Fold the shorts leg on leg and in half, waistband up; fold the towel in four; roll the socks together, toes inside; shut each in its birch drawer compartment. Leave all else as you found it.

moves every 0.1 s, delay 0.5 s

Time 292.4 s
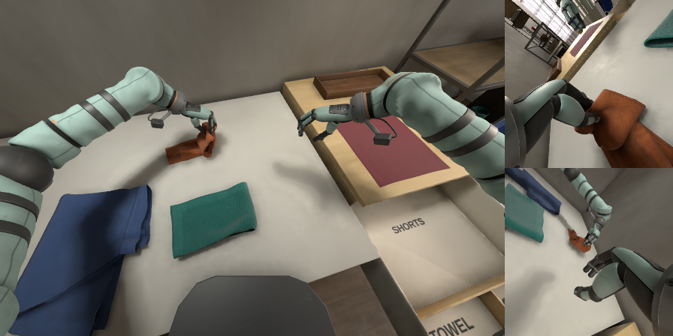C557 R542584331475596508409474531030t512518604i518561605m503561605e621563269 L466601351514599503403514480003t512472605i518456606m504457608e400560284 E500542

L492499496503497488500
L492500496503497489500
L491500495503497491500
L490501495503497491500
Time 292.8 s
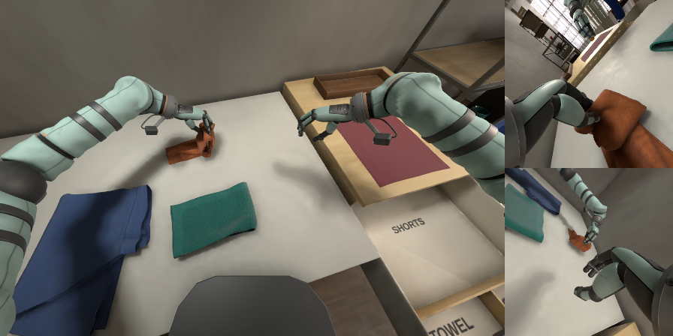C557 R542584331475596508409474531030t512518604i518561605m503561605e621563269 L464600350528596507407529476003t512472605i518456606m504457608e395565279 E500542

L490502495503497491500
L490503495503497491500m501516490
L490503495503497492500
L494501497502498495500
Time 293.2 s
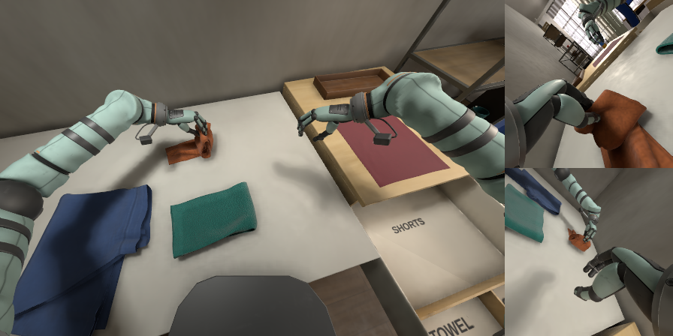C557 R542584332475596508409474531030t512518604i518561605m503561605e621563269 L461600349543589513415545474003t512472605i518456606m504457608e392571272 E500542

L498499498
hold
hold
hold
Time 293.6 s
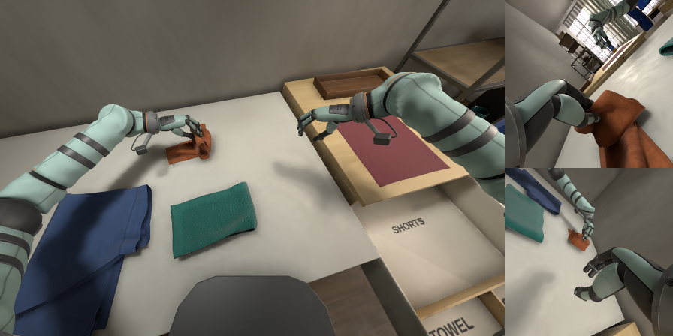C557 R542584332475596508409474531030t512518604i518561605m503561605e621563269 L457601348553582519423557472003t512472605i518456606m503457608e390578266 E500542

hold
hold
hold
hold
hold
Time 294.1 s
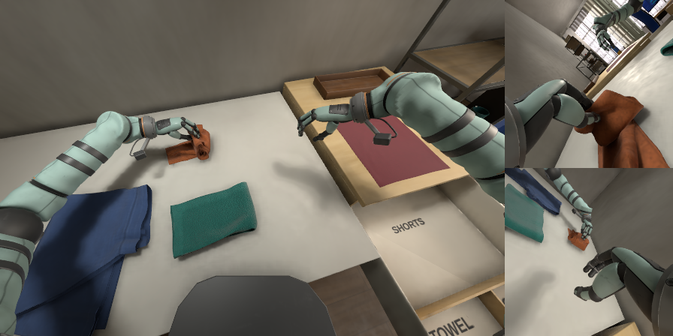C557 R542584332475596508409474531030t512518604i518561605m503561605e621563269 L456602347555581521424559472003t512472605i518456606m503457608e390579265 E500542

L497500498500499498500
L494501496501498496500
L493502496501498497500
L493503496501498498500e502510494
L493504495e502510494
L494504496500498499500
L494504496501498499500
L495504496501499499500
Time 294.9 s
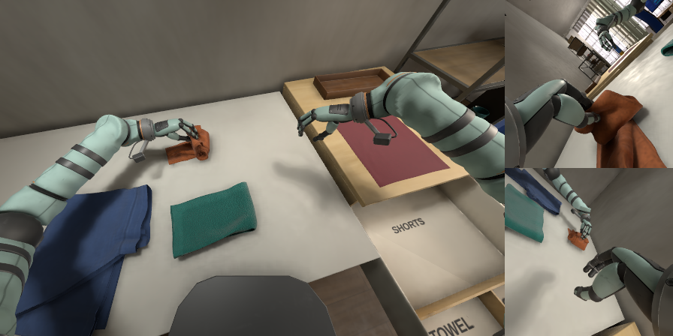C557 R542584332475596508409474531030t512518604i518561605m503561605e621563269 L454602347558578523427562471003t512472605i518456606m503457608e389581263 E500542

L495504496500499499500
L495503497500499499500
L497502498e504506498
hold
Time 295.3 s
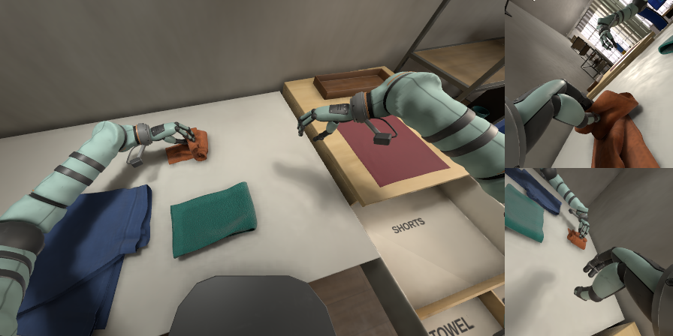C557 R542584332475596508409474531030t512518604i518561605m503561605e621563269 L451605345558577525429564469003t512472605i518456606m503457608e389584259 E500542

hold
hold
hold
hold
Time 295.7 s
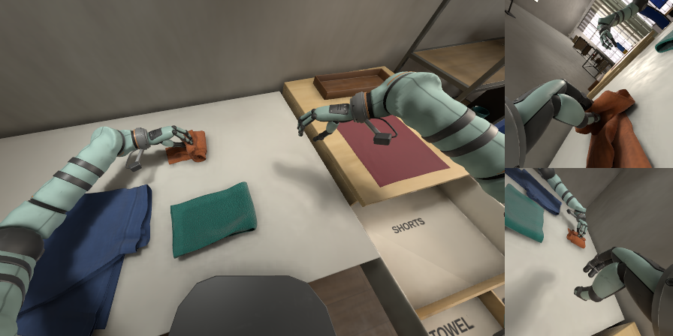C557 R542584332475596508409474531030t512518604i518561605m503561605e621563269 L449607344559577526430564469003t512472605i518456606m503457608e389586257 E500542

L501498499
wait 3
L501498500t504470486i498519491m501512492
L502497500t502489496i499501498m500495499
L502497500t501512500i500480501m500481498
L502497500t501521500i500475500m500477498
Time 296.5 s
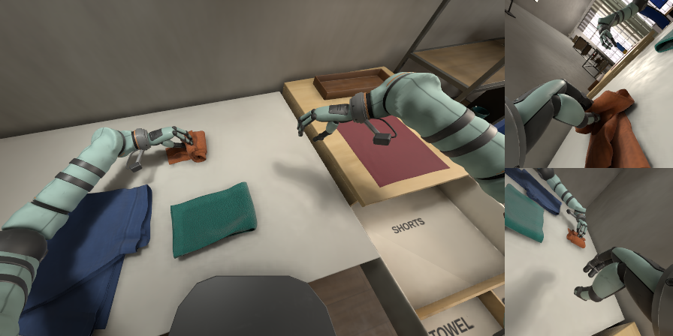C557 R542584332475596508409474531030t512518604i518561605m503561605e621563269 L449607344559577526430564469003t512472605i518456606m503457608e389586258 E500542

L502497500t501525500i500476499m500480498
L502497500t500516499i500486498m500487498
L503497500t500506499i500495499m500494499
L503496500t500500499
Lt500499500
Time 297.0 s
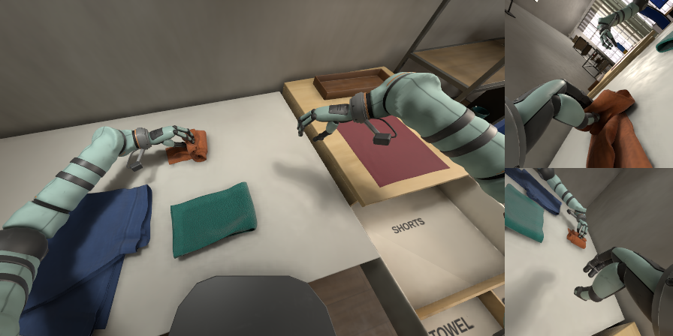C557 R542584332475596508409474531030t512518604i518561605m503561605e621563269 L450606345559577526430564469023t513478605i518442607m503442607e389586258 E500542

L502497500
L502497500
L502497500
L502497500
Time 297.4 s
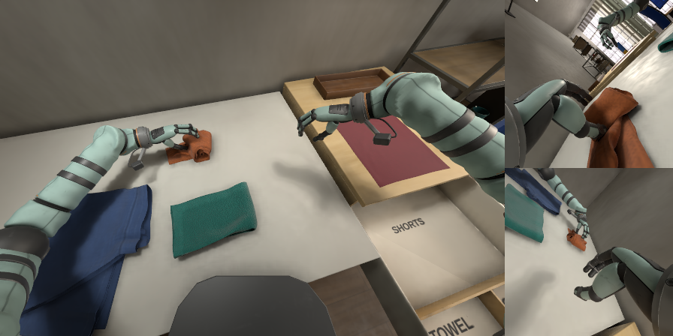C557 R542584332475596508409474531030t512518604i518561605m503561605e621563269 L451606345559576526430564469051t513493604i518429605m504430605e390586259 E500542

L502497500
L502497500
L502496499
L497495497499499502500
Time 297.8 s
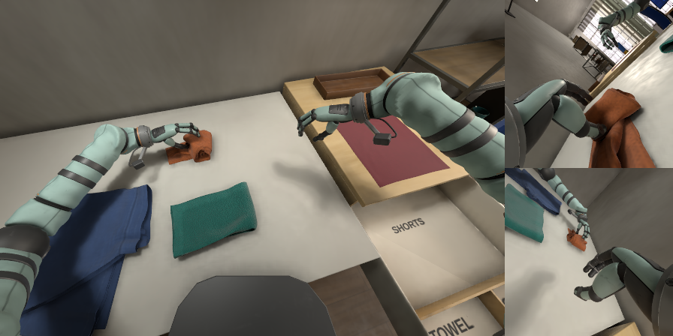C557 R542584332475596508409474531030t512518604i518561605m503561605e621563269 L452605346559577526430564469050t513492604i518429605m504430605e390586259 E500542

L491495495499499505500
L490494494498500505500
L491493495498500505500
L494491496498500507500
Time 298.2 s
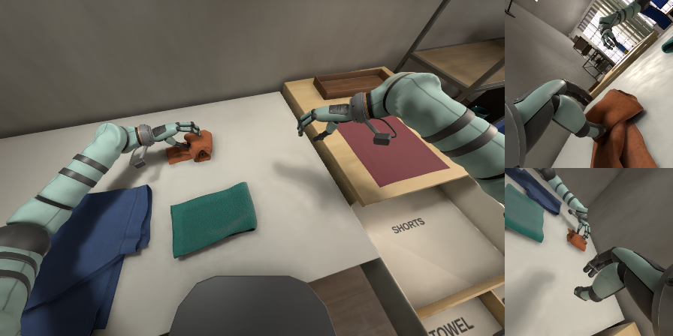C557 R542584332475596508409474531030t512518604i518561605m503561605e621563269 L453604346559577526430564469050t513492604i518429605m504430605e390585260 E500542

L496490497497501508500
L499488499496502508500
L501484500496502509500
L500482499496502511500
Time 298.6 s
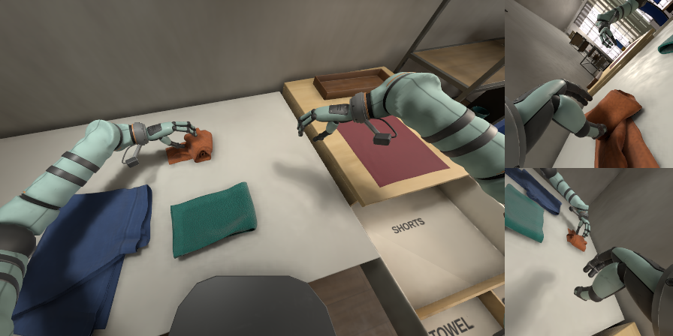C557 R542584332475596508409474531030t512518604i518561605m503561605e621563269 L448603344553581524426558466050t513492604i518429605m504430605e386581259 E500542

L500482499496503512500
L501485499495503512500
L502488500495503511500
L502492500496502511500
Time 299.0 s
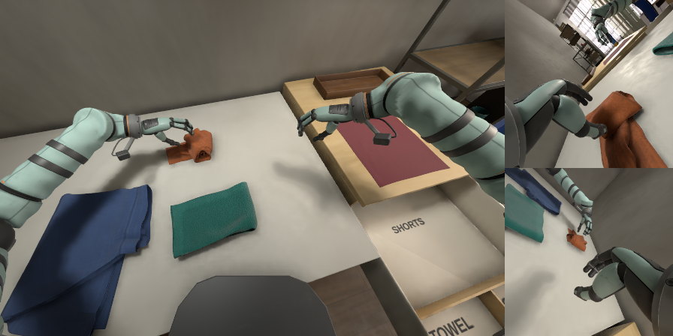C557 R542584332475596508409474531030t512518604i518561605m503561605e621563269 L447598344542589518418546465050t513492604i518429605m504430605e384572262 E500542

L504496500496502512500
L506498501496502512500
L507498502497502511500
L509499503497502511500
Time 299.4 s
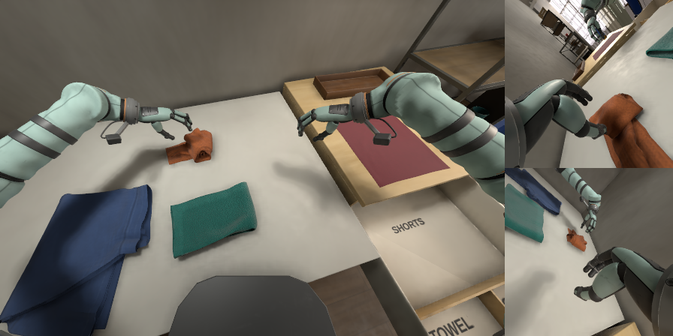C557 R542584332475596508409474531030t512518604i518561605m503561605e621563269 L447592344527596510410529466050t513492604i518429605m504430605e384562267 E500542

L510499503497502510500
L511499503497502509500
L511500503497501509500
L511500503497501509500
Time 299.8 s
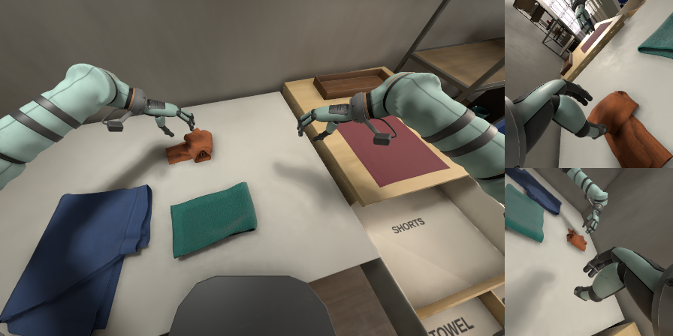C557 R542584332475596508409474531030t512518604i518561605m503561605e621563269 L449592344510599504406510468050t513492604i518429605m504430605e387557273 E500542

L510501502498502508500
L507500501499501505500
hold
hold
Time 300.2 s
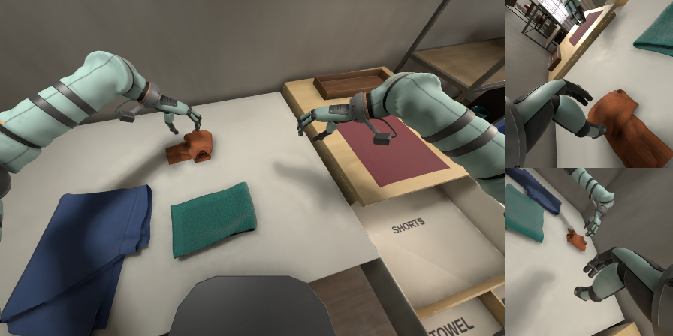C557 R542584332475596508409474531030t512518604i518561605m503561605e621563269 L453593346495600499405494470050t513492604i518429605m504430605e393553280 E500542

hold
hold
L504502499500501502500
L508506500499501503500
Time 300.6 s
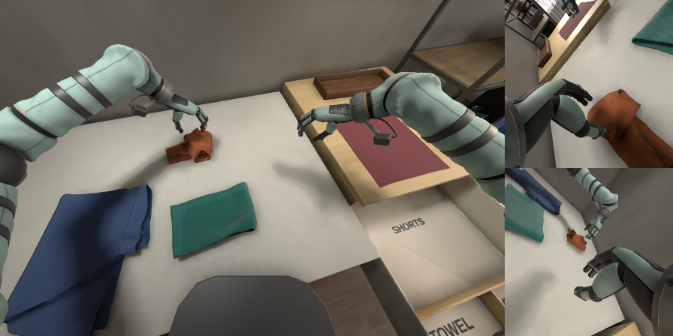C557 R542584331475596508409474531030t512518604i518561605m503561605e621563269 L455593347487599496405486472050t513492604i518429605m504430605e397552284 E500542

L510508500499501504500
L510508500499501505500
L509509501499501505500
L508510500498501505500
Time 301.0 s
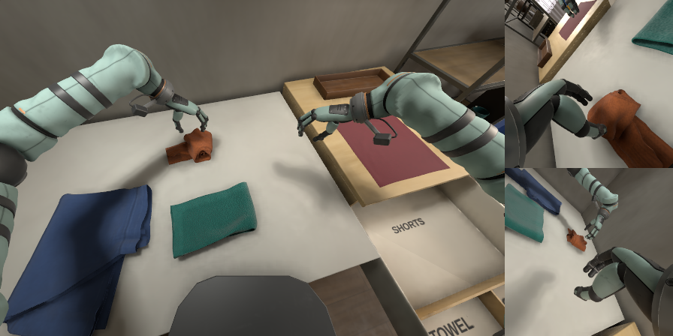C557 R542584332475596508409474531030t512518604i518561605m503561605e621563269 L456594347486599496405485472050t513492604i518429605m504430605e398552285 E500542

L506511500499502505500
L504512500499502505500
L503511499499501503500
L501511499500500502500
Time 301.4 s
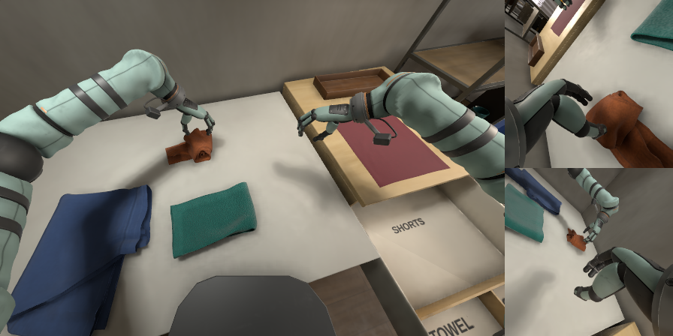C557 R542584332475596508409474531030t512518604i518561605m503561605e621563269 L460598348479598494406478474050t513492604i518429605m504430605e403553288 E500542

L500512498500500501500
L500511498
L500510499
L499509499
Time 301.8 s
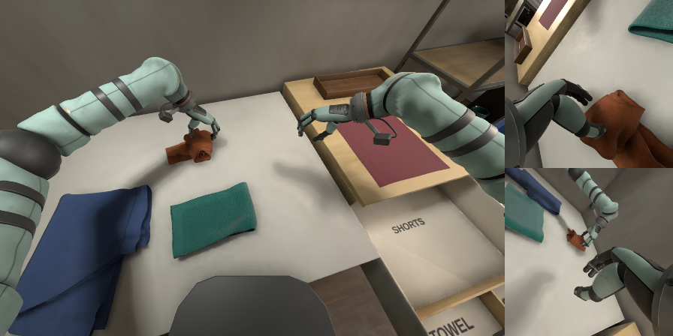C557 R542584331475596508409474531030t512518604i518561605m503561605e621563269 L462604348472596493407471477050t513492604i518429605m504430605e407555290 E500542

L499505499
hold
hold
hold
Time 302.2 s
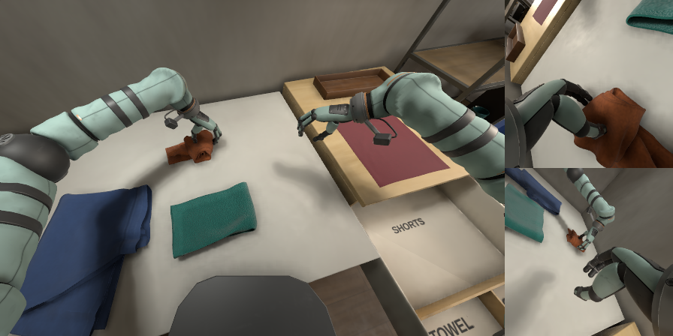C557 R542584331475596508409474531030t512518604i518561605m503561605e621563269 L462610348471595493407470477050t513492604i518429605m504430605e408558290 E500542

Lt500500501
hold
Lt500496500i500503500m500503500
L498500498501500499500i500505500m500505500
L496501498501500498500
L495500498t500496500i500505500m500505500
L496500498500500502500t500496500i500505500m500505500
L497499498499500504500t500496500i500505500m500505500
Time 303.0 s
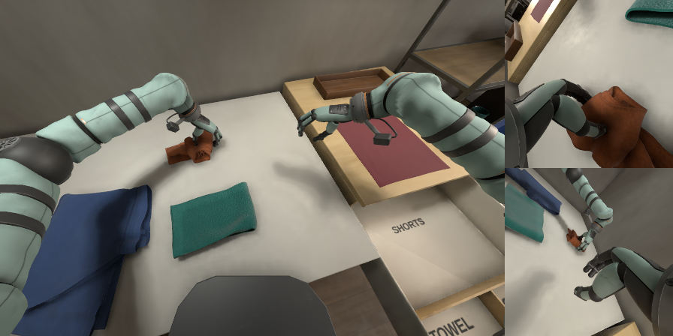C557 R542584332475596508409474531030t512518604i518561605m503561605e621563269 L462611348471595493407470477049t513492605i518430605m504430605e408559290 E500542

L498499498499500505500t500496500i500505500m500505500
L498499498499500505500t500496500i500505500m500505500
L497499498498500506500t500496500i500506500m500505500
L497499499498500507500t500496500i500506500m500505500
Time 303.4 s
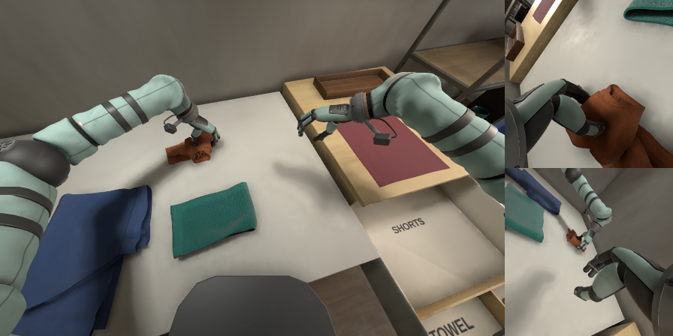C557 R542584332475596508409474531030t512518604i518561605m503561605e621563269 L460612348472596493407471477039t513487604i518436605m504436605e407559289 E500542

L498499499498500508500t500495500i500506500m500505500
L498499498498500510500t500495500i500506500m500505500
L498499498498500511500t500495500i500506500m500505500
L497498499499500507500t500494500i500507500m500505500
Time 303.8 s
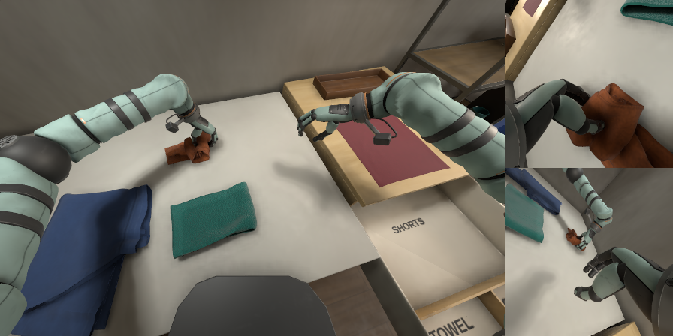C557 R542584332475596508409474531030t512518604i518561605m503561605e621563269 L459612347464593491410463478031t513484605i518441606m504441605e409557291 E500542

L497498498499500503500t500494500i500507500m500505500
L497497498t499493500i500507500m500506500
L497497498t499493500i500508499m500506500
Lt500492499i500509498m500506500
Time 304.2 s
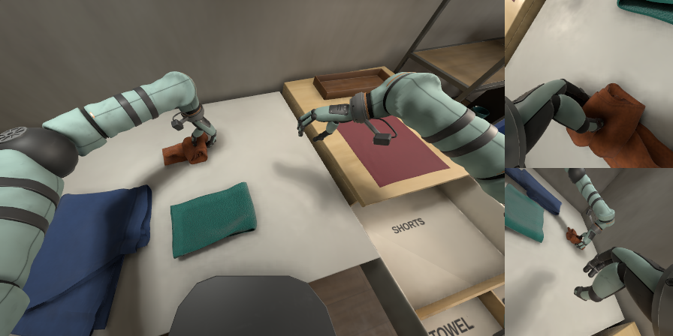C557 R542584332475596508409474531030t512518604i518561605m503561605e621563269 L458612347451586488416449479022t513481605i518448606m504446605e413555293 E500542

Lt500495499i500509497m500506499
Li500505499m500507499
Lm500507499
Li499502499m500507499
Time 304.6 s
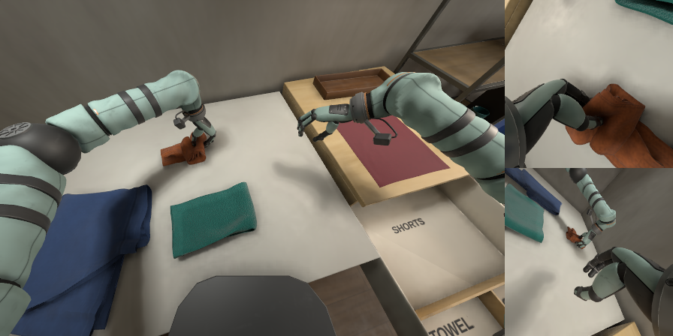C557 R542584331475596508409474531030t512518604i518561605m503561605e621563269 L457611347448585487418447479013t513478606i518453607m504452606e413554294 E500542

Lt500485497i499507498m500503498
Lt501473492i498515494m501507495
Lt503463485i497522489m501510493
Lt503463483i497523488m501512493
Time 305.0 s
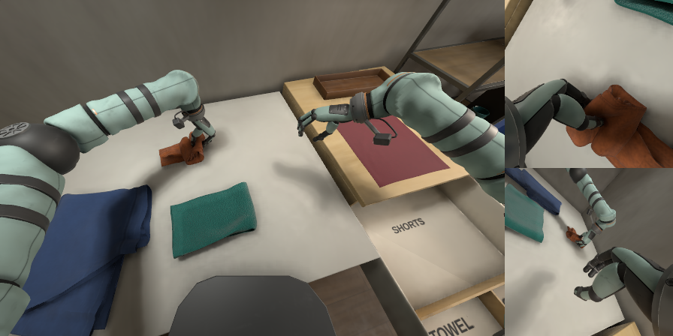C557 R542584331475596508409474531030t512518604i518561605m503561605e621563269 L457611346448585487418447479011t513480606i519456606m503457606e413554293 E500542

Lt504463483i498523488
Li497522488
L500499499
Lt503463483i497523488m500512493
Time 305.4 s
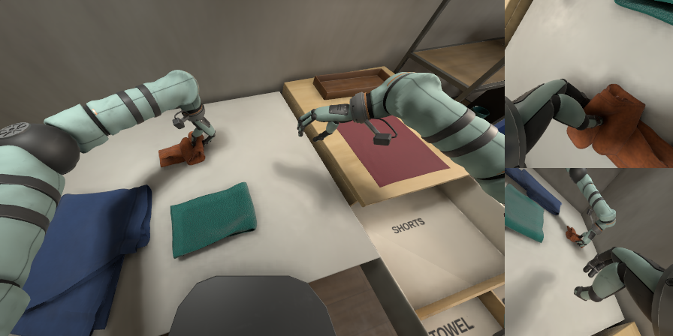C557 R542584331475596508409474531030t512518604i518561605m503561605e621563269 L457611346449585487418447479008t513478606i517457606m504457606e413554293 E500542

L499499499
hold
Lm500513493
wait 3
Li497524487
L499497498501500498500
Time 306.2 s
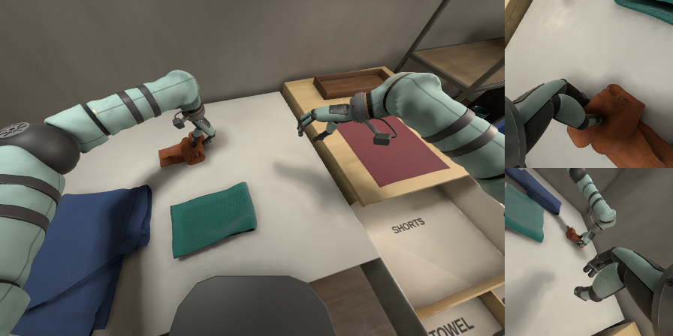C557 R542584332475596508409474531030t512518604i518561605m503561605e621563269 L457611347448585487418447479007t514477605i518457606m505457606e413554293 E500542

L499493498502499494500e493497497
L498490499502499492500e490497496
L497489499502499491500
L497490498502499490500
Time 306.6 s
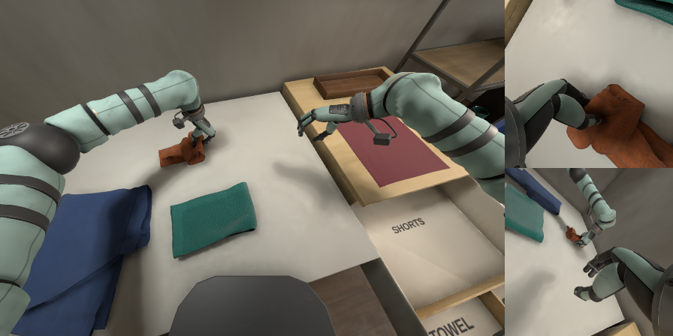C557 R542584332475596508409474531030t512518604i518561605m503561605e621563269 L457611347448585487418447479007t514477606i518457606m502458606e413554293 E500542

L497489498503499490500
L496490498503499490500
L495491498503499490500
L494492497503499489500
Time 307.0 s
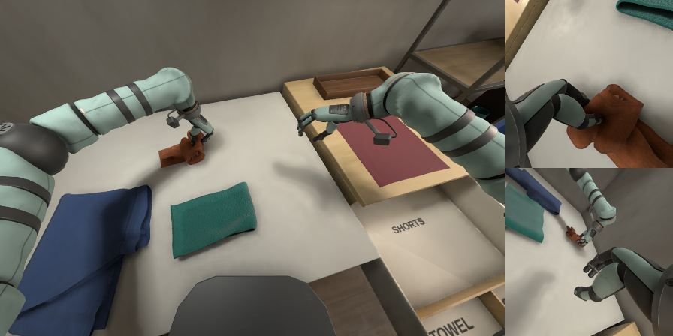C557 R542584331475596508409474531030t512518604i518561605m503561605e621563269 L456608346458590489413456477007t513477605i518457606m502458606e408553291 E500542

L494492497503500488500
L492492497503499488500
L491493496503499488500
L491493496503499488500
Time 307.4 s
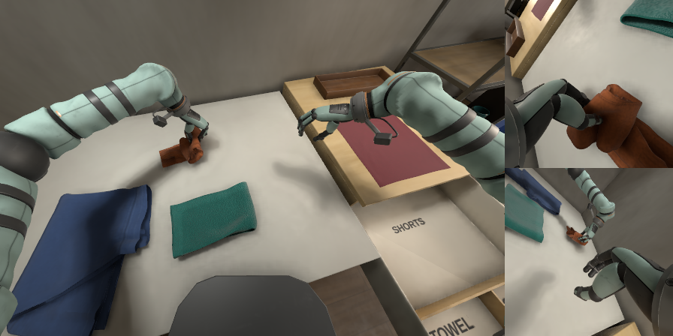C557 R542584331475596508409474531030t512518604i518561605m503561605e621563269 L455605346472596493408471474007t513477605i518457606m502458606e402554287 E500542

L491494496504499488500
L491495496504499488500
L491496496503499488500
L491497496503499489500
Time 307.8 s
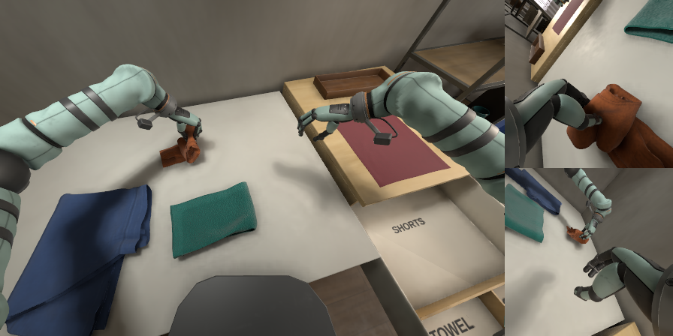C557 R542584331475596508409474531030t512518604i518561605m503561605e621563269 L453602345490599497405489472007t513476605i518457606m502457606e395556281 E500542

L492497496504499489500
L493497496504499489500
L493497496503499490500
L493498496503499490500
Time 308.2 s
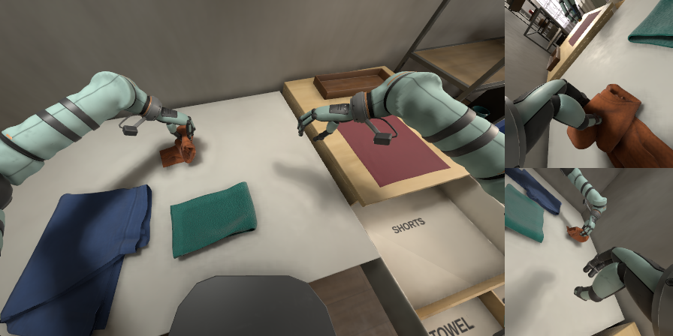C557 R542584331475596508409474531030t512518604i518561605m503561605e621563269 L449600344507600503405508470007t513476605i518457606m502457606e389559274 E500542

L493498496503499491500
L494498496503499491500
L494499497503499491500
L496499498502499493500
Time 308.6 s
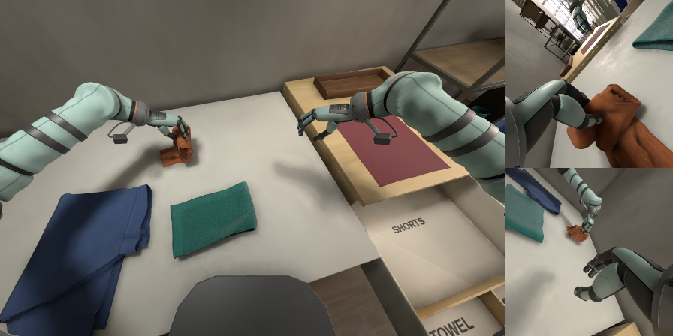C557 R542584331475596508409474531030t512518604i518561605m503561605e621563269 L446599343523597508408524470007t513476605i518457606m502457606e385563268 E500542

L498498498
hold
hold
hold
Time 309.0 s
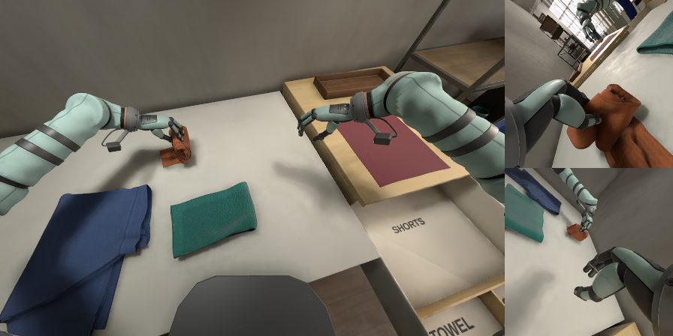C557 R542584331475596508409474531030t512518604i518561605m503561605e621563269 L444599342536592513413538470007t513476605i518457606m502457606e383568263 E500542

hold
hold
hold
hold
hold
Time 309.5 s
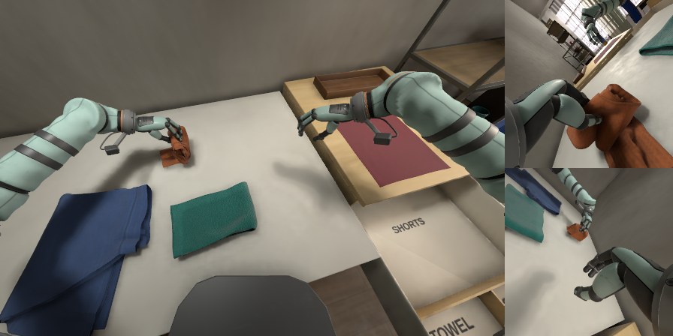C557 R542584331475596508409474531030t512518604i518561605m503561605e621563269 L443599342538592513414540469007t513476605i518456606m502457607e383569262 E500542

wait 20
L497500498502500496500
L494502497503500494500
L493503496503500493500
L492503496502500493500
L492503496502499493500
L492502495503499493500
L491501495502500495500
L490501495501500497500e504511496
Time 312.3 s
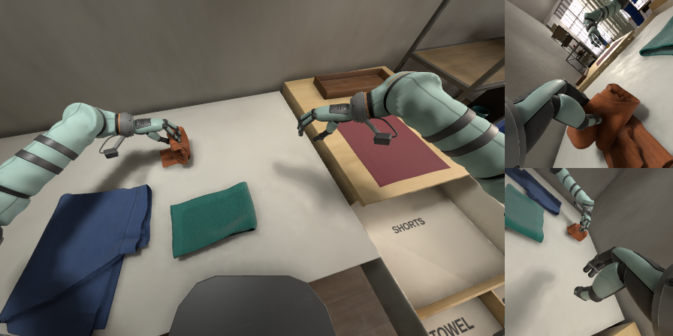C557 R542584331475596508409474531030t512518604i518561605m503561605e621563269 L441600341545588516417547471007t513476605i518456606m502457607e382572259 E500542

L490502495501500497500e505512496
L491502495501500497500e504511496
L491501495501500497500e503510497
L491501496501500497500e503509497
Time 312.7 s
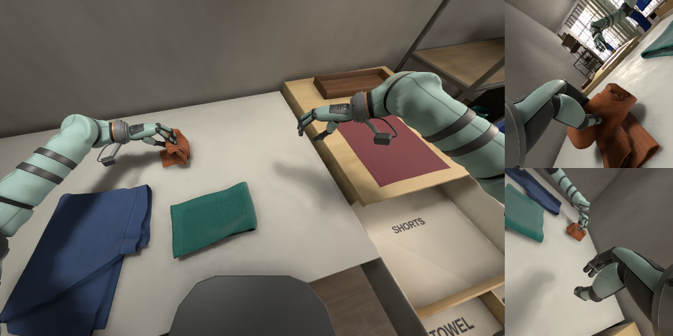C557 R542584331475596508409474531030t512518604i518561605m503561605e621563269 L438602340552583519422556472006t513476605i518456606m502457607e382576256 E500542

L495500497e503505499
L499499498
hold
hold
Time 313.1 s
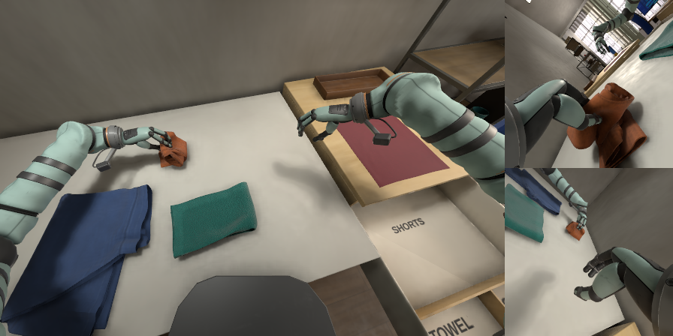C557 R542584332475596508409474531030t512518604i518561605m503561605e621563269 L433603338556580520424559472006t513476605i518456606m502457607e383581253 E500542

hold
hold
hold
L500498498501500500500
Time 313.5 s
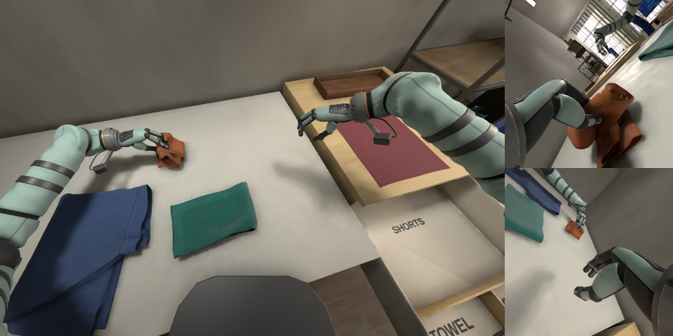C557 R542584332475596508409474531030t512518604i518561605m503561605e621563269 L432603337557580521425561473006t513476605i518456606m502457607e384582252 E500542

L496500497
L493501496e503505499
L492502496e504508499
L493503496e504508499
L493503496500500499500e504507499
L493503496e504506499
L494504496e505507500
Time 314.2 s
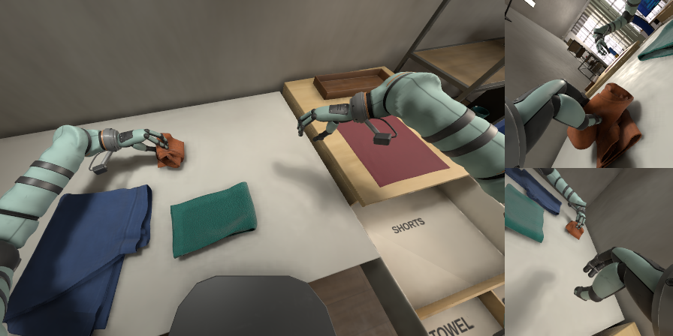C557 R542584332475596508409474531030t512518604i518561605m503561605e621563269 L431604337557580521425561473006t513476605i518456606m502457607e384583251 E500542

L495503497e505507500
L497501498
hold
hold
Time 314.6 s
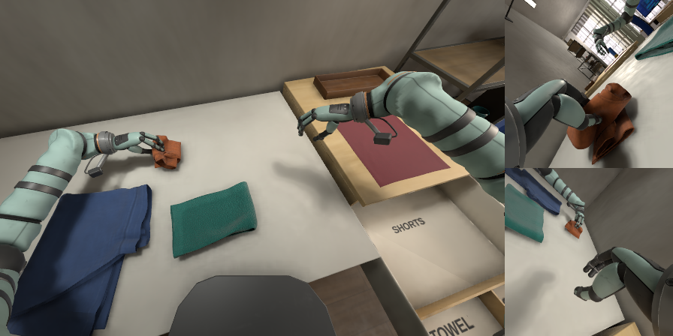C557 R542584332475596508409474531030t512518604i518561605m503561605e621563269 L427606335557579521426561473006t513476605i518456606m502457607e385586250 E500542

L502499499t503465485i497524488
L502498499t502477492i499512495m501502497
L502498500t500502500i500486502m500481501
L503498500t499520499i500471500m500473499
